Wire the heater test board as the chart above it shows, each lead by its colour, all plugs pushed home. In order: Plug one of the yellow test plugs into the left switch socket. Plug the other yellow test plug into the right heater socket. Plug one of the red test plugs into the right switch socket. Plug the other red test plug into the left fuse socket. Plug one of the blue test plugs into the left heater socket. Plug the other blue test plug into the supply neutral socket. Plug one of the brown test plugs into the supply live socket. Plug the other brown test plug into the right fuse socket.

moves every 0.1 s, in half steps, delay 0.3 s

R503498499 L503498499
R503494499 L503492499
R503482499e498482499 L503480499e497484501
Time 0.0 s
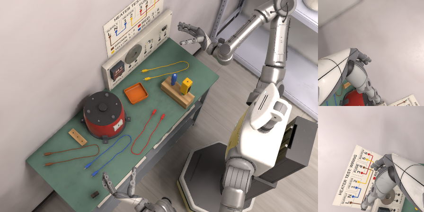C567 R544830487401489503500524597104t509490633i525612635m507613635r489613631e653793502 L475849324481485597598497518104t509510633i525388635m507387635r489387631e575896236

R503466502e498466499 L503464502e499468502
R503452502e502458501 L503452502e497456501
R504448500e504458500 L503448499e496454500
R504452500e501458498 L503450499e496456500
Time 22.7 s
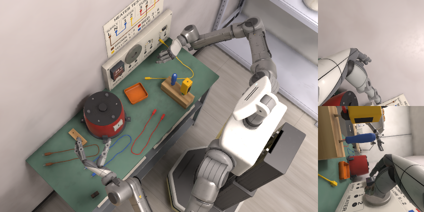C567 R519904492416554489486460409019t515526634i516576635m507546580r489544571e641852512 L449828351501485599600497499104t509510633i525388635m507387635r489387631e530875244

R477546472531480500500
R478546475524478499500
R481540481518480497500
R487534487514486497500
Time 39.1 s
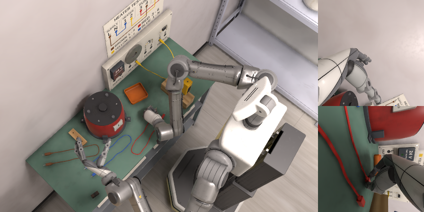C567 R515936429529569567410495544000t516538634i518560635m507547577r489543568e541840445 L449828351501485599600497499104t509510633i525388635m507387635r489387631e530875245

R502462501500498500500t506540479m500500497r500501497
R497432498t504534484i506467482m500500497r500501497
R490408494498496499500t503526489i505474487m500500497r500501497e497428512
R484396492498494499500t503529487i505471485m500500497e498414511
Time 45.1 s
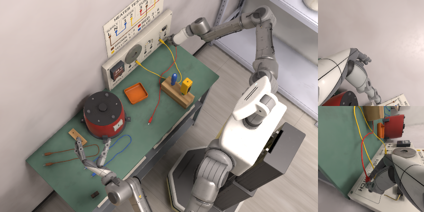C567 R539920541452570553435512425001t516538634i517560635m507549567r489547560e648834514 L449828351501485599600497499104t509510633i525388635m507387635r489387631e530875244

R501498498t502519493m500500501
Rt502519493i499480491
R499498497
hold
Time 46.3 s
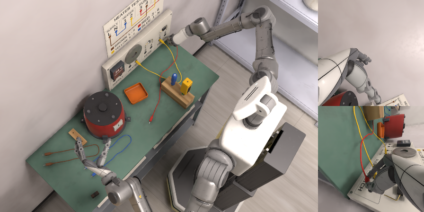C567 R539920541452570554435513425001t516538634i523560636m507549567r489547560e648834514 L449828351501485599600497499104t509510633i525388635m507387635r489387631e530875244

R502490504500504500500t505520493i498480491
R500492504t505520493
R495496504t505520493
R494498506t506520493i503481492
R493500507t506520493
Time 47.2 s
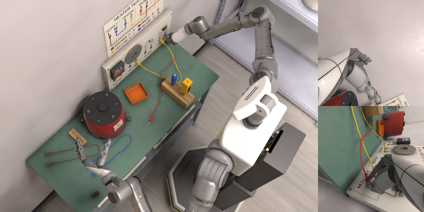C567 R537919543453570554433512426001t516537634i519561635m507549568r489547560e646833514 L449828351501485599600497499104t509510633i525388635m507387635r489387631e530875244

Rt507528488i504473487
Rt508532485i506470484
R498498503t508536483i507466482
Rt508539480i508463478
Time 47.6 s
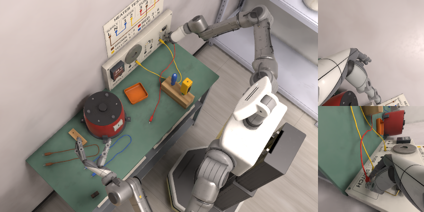C567 R536920544453570554433513426001t516538634i517560635m507549568r489547560e644833514 L449828351501485599600497499104t509510633i525388635m507387635r489387631e530875244

Rt509540479i509461477
R501498503498494499500
R503498502498490499500i509461476
R499500506499494497500
R491500511
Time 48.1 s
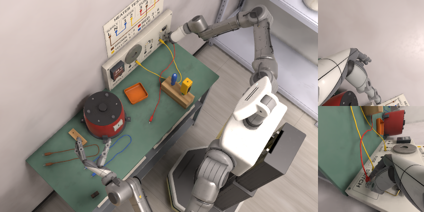C567 R536920544453570554434512426000t517539634i517561635m507549568r489547560e643832515 L449828351501485599600497499104t509510633i525388635m507387635r489387631e530875244

R486500515
R486502515
R487502513
Rt505540479
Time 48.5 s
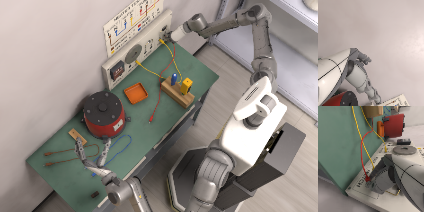C567 R535919545452571551437513423000t517539633i517561635m507549568r489547560e640830515 L450828351501485599600497499104t509510633i525388635m507387635r489387631e530875244

Rt505540479
Rt505540479
R493502507t503531486i506469484
R497500505t501511496i502489496
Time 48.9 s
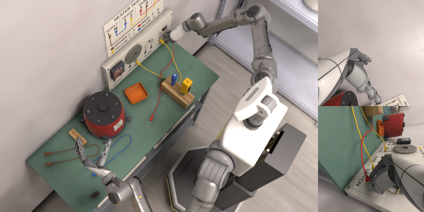C567 R535920546452571551437513423000t517539634i517561635m507549568r489547560e639830515 L450828351501485599600497499104t509510633i525388635m507387635r489387631e529875245

R499500502t500499500i500501500
R500500500
R503498499i499501500
R510488492t500501500
R514478485t500499500i500503500
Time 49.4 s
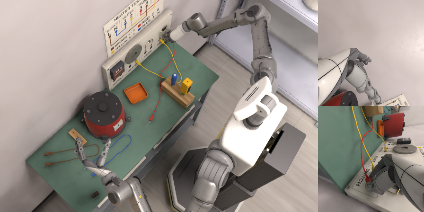C567 R534920546452571552437513424003t516536634i517562636m507549568r489547560e640830515 L449828351501485599600497499104t509510633i525388635m507387635r489387631e530875244

R516474482t499494499i499507499m500499503r500499503
R518476483t498490500i499511500m500499504r501497506
R513482487i499510500m500498508r501497507
R507488493m500499505r501498507
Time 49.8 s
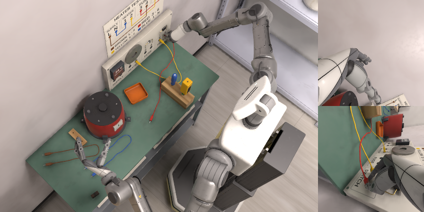C567 R537916544452571552437513424006t516535634i517565635m507549568r489546560e643827515 L449828351501485599600497499104t509510633i525388635m507387635r489387631e530875244

R503494495r500500506
Rm499500502
Rm499500502
Rm500500502r500500501
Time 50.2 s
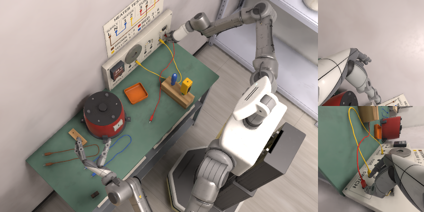C567 R538914542452571552437513424018t515526634i516575635m507547575r490543569e646825514 L449828351501485599600497499104t509510633i525388635m507387635r489387631e530875244

R502498497499498502500m500500502
R501494484500492504500m500500502
R497488470498484508500m500500502
R489490453495476511500m500500502
R478494444496470514500m500501502
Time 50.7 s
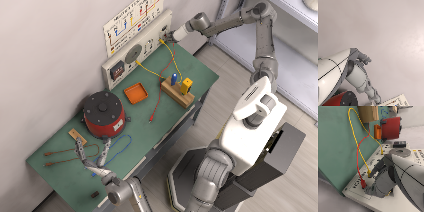C567 R538913541451571551438512423019t515526634i516576635m507547577r489544571e647825514 L449828351501485599600497499104t509510633i525388635m507387635r489387631e530875244

R470500439496464514500
R466500437494462513500
R466502437495464511500
R465502431496464510500
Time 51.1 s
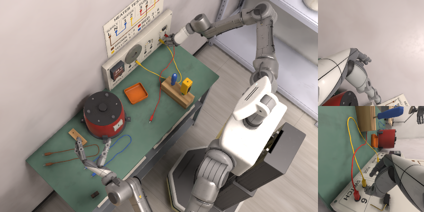C567 R533912528434566535456504410019t515526634i516576635m507547580r489544571e645828514 L449828351501485599600497499104t509510633i525388635m507387635r489387631e530875244

R463502430498462508500
R464502429499462506500
R465502427498462503500
R464502426498462503500
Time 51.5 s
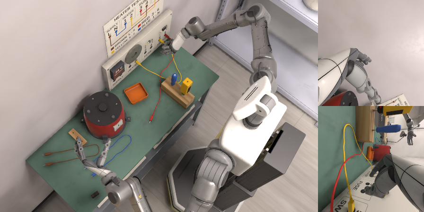C567 R526912515424562516479500402019t515526634i516576635m507547580r489544571e636832515 L449828351501485599600497499104t509510633i525388635m507387635r489387631e530875244

R465504424499462502500
R468504422498462499500
R472504419498462499500
R472502419498462499500
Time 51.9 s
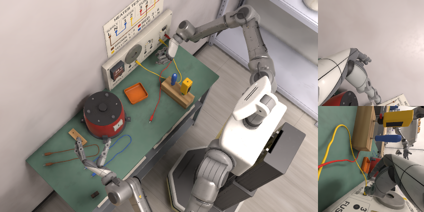C567 R517913498420560493508499400019t515526634i516576635m507547580r489544571e623835514 L449828351501485599600497499104t509510633i525388635m507387635r489387631e530875244

R476504417499462497500
R480504417500462496500
R485504418500462496500e421500472
R489504415500462496500e418500468
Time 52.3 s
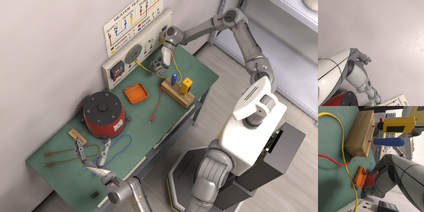C567 R511914479426560470536498407019t515526634i516576635m507547580r489544571e607837511 L449828351501485599600497499104t509510633i525388635m507387635r489387631e530875244

R490506417502462497500e425506465
R495508417502462497500e427508462
R502508417500464496500e428506460
R507510417500464496500
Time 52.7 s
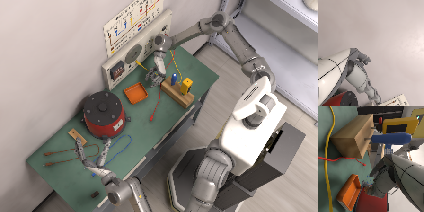C567 R508916460439562450561496421019t515526634i516576635m507547580r489544571e591837505 L449828351501485599600497499104t509510633i525388635m507387635r489387631e530875244

R509512416502462497500
R513512419504462498500
R516512428504466498500
R518514441504472498500
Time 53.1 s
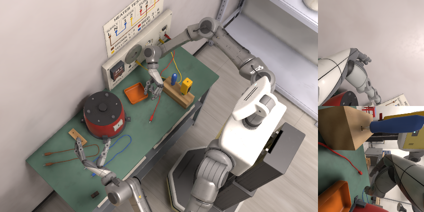C567 R509919441457564436581495441019t515526634i516576635m507547580r489544571e577839496 L449828351501485599600497499104t509510633i525388635m507387635r489387631e530875244

R515514457503480499500
R510512473502488501500
R506506487
hold
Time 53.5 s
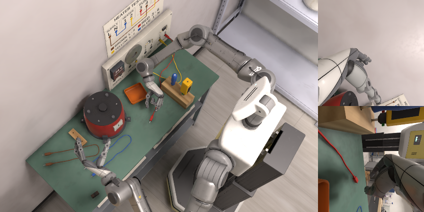C567 R512922426474567430592495462019t515526634i516576635m507547580r489544571e568840488 L449828351501485599600497499104t509510633i525388635m507387635r489387631e530875244

hold
hold
hold
R503498502
hold
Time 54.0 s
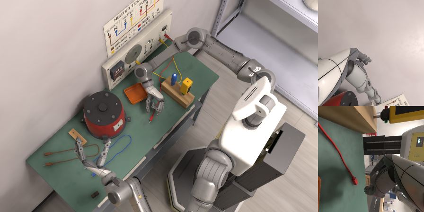C567 R513923423477567429593496465019t515526634i516576635m507547580r489544571e567841487 L449828351501485599600497499104t509510633i525388635m507387635r489387631e530875244

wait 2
R502516497501496498500t500503500i500497500
R499534490501494498500t501504500i500495500
R497542489500496500500t501504500i500495500
R499542490500496500500t501504500i500495500e483532471
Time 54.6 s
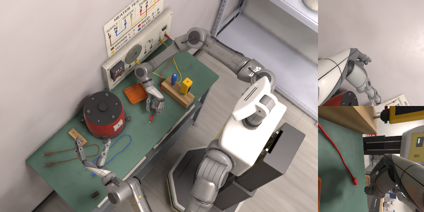C567 R513924424477567429594496465019t515526634i516576635m507547580r489544571e566842486 L449828351501485599600497499104t509510633i525388635m507387635r489387631e530875244

R501536494t500503500i500495500
R502528497t500503500i500495500
R503518499t500503500i500494500
R502508501t501503500i501494500
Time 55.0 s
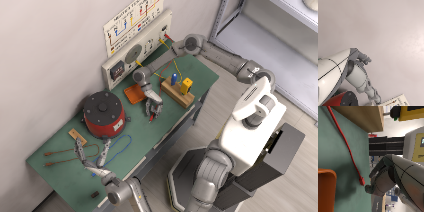C567 R512933421480567428595494469011t515531634i516570636m507547580r489544571e563849481 L449828351501485599600497499104t509510633i525388635m507387635r489387631e530875244

Rt501504500i501494500
R503500499i501494500
Rt501504500i501494500
Rt500508498i501491497
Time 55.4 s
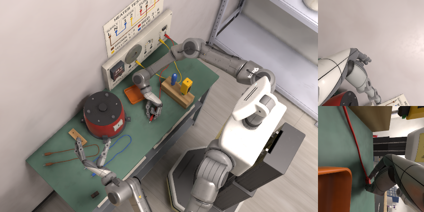C567 R512937421480567428595495469005t516534634i517563636m507547580r489544571e563851480 L449828351501485599600497499104t509510633i525388635m507387635r489387631e530875244

Rt502524491i504477488m500500497r500500497
Rt505538482i508464478
Rt506542478i508463476m500500496r500500497
Rt505541479i507462477m500500497r500500497
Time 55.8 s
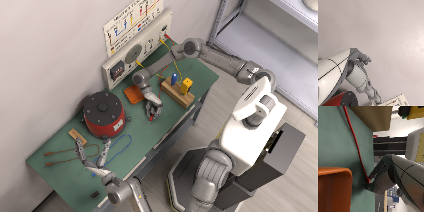C567 R512936421480567429595495469002t516535635i517560636m507547580r489544571e563851480 L449828351501485599600497499104t509510633i525388635m507387635r489387631e530875244

R504496500t505539480i508464478m500500497r500500497
R503474502t505540479i508462476m500500497r500500497
R503446507500506500500t505537482i508463479m500500497r500500497
R505426529501516498500t503530487i506470485m500500497r500501497
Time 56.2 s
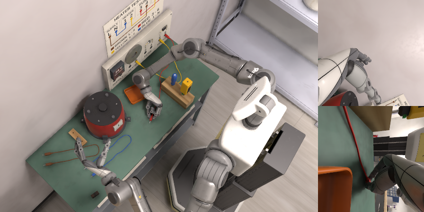C567 R512937421480567429595495469000t516537634i518559635m507548576r489544567e563851480 L449828351501485599600497499104t509510633i525388635m507387635r489387631e530875244

R509418550500526496500t503526489i505473487m500500497r500501497
R510420560498532496500t503530487i506469484m500500497r500501497
R510430560498534496500t504534484i507465480m500500497r500501498e558448555
R510440556498536496500t505538481i508462477m500501497
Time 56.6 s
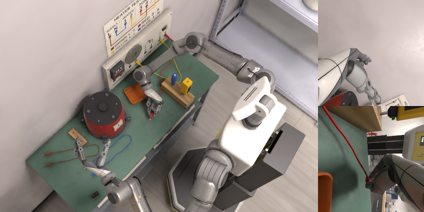C567 R512925425475568431592494461000t516537634i517560636m507548572r489544563e569839490 L449828351501485599600497499104t509510633i525388635m507387635r489387631e530875244

R511446551498538496500t505537482i508463478r499502499
R509448550499538497500t504533485i507466481
R510452548499536497500t503529487i506470484m500500499
R511454547499536497500t502521492i504477490r500501499
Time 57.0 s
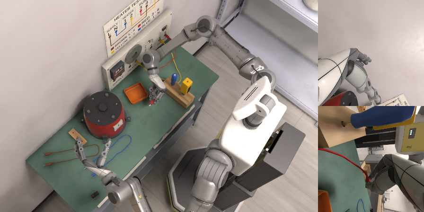C567 R513910438459569440578492438000t516537634i518560636m507548568r489545561e584829502 L449828351501485599600497499104t509510633i525388635m507387635r489387631e530875244

R512458545499538497500t502518494i504480492
R514460546498538499500t501518494
R516462547500536500500t501518494i500480491r500499500
R519466549500536500500t502519493
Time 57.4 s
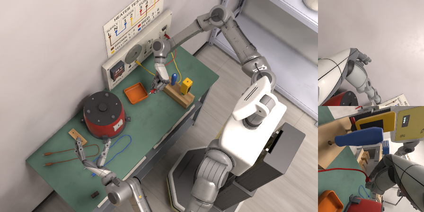C567 R514900449446570454557490418001t516537634i519560636m507549567r489547560e599822509 L449828351501485599600497499104t509510633i525388635m507387635r489387631e530875244

R522470549500538500500e567478513
R526478549500538500500
R530484551500538500500
R531490552500538500500
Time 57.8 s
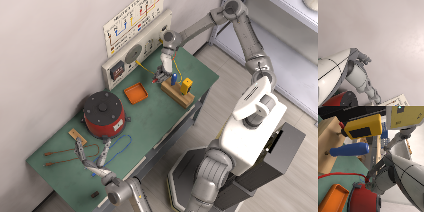C567 R517893461436571471531490405001t516537634i524559636m507549567r489547559e615816513 L449828351501485599600497499104t509510633i525388635m507387635r489387631e530875244

R531496552502536501500
R530506554502536501500t505522492i498478489r500500501
R527514552501538503500t505519493i498480491
R521526550501538503500t506522492i499478490
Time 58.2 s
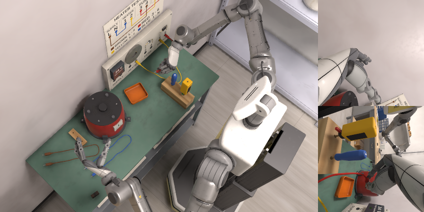C567 R522890473430571491503490401001t516537634i523559636m507549567r489547559e631815514 L449828351501485599600497499104t509510633i525388635m507387635r489387631e530875244

R512538550502536504500t507526490i500475487
R499550544502538504500t508530487i502471484
R489560538502538504500t508534485i506468483
R481570535502538504500t509537481i508465480
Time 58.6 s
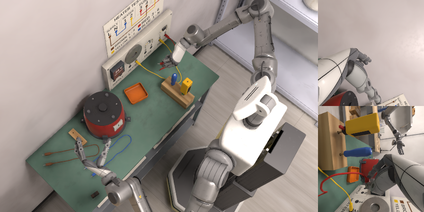C567 R527896487430570514472491404001t516537634i518559636m507549567r489547560e643822514 L449828351501485599600497499104t509510633i525388635m507387635r489387631e530875244

R472574537503538507500t509541479i509462477
R460564541503534507500
R450550547503528507500t509540479i509462476
R449532544502520504500
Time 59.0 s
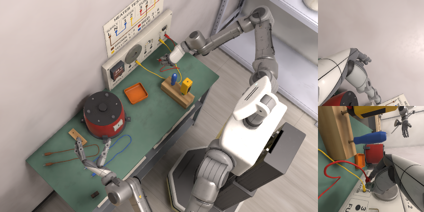C567 R524908495435570531449491414001t516537634i517559635m507549567r489547560e647845513 L449828351501485599600497499104t509510633i525388635m507387635r489387631e530875244

R456520537502512504500
R467508527
R479502515
R490498505t508537481i508464479
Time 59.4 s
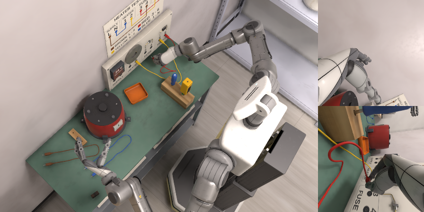C567 R514918505440568543435490425000t516537634i517559635m507549567r489547560e641859509 L449828351501485599600497499104t509510633i525388635m507387635r489387631e530875244

Rt507530487i506471485r500501499
Rt507522491i504478490m500501499r500501498
Rt506519493i503482492r500501499
Rt506518494i503481492
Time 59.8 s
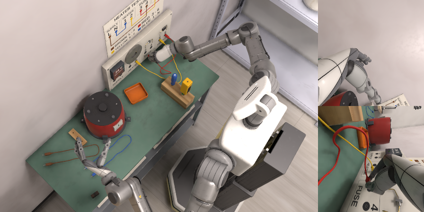C567 R510919509440567544434490425000t516537634i517559635m507549567r489547560e638860509 L449828351501485599600497499104t509510633i525388635m507387635r489387631e530875244

Rt506518494m500499501r500499501
Rt506518494
Rt506519493
Rt506519494
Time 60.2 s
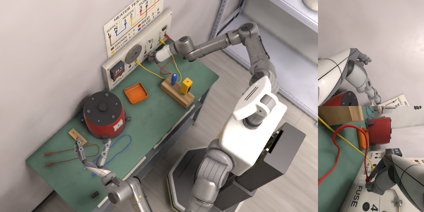C567 R510919509440566544434490425002t516537634i517560636m507550566r489548559e638860509 L449828351501485599600497499104t509510633i525388635m507387635r489387631e530875244

Rt506519494
Rt506519494
R502500501t506519494
R502500504502500501500t506519493
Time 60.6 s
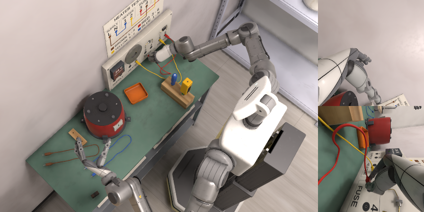C567 R510919509440566544434490425001t516537634i517560636m507548567r489546560e638860509 L449828351501485599600497499104t509510633i525388635m507387635r489387631e530875244

R501500506t506519493
R499500506t506519493
R497498505t506518494
R495498504t506518494
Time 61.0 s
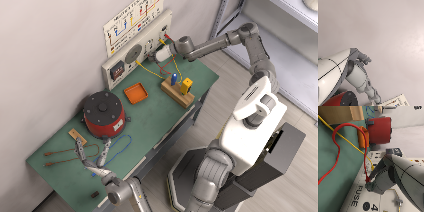C567 R510919509440566545434490425001t516537634i517560636m507548567r489546560e638860509 L449828351501485599600497499104t509510633i525388635m507387635r489387631e530875244

R494498506t506518494
R496498507t506518494
R496498507t506519494
R494498506t506519494
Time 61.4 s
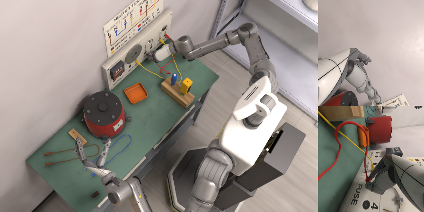C567 R509920510440566545434490425001t516537634i517560636m507548567r489546560e636860509 L449828351501485599600497499104t509510633i525388635m507387635r489387631e530875244

R494500506t506521492i504478490
R493500507t506525490i505474488
R495500509t507529487i506470485
Rt507532485i505466482
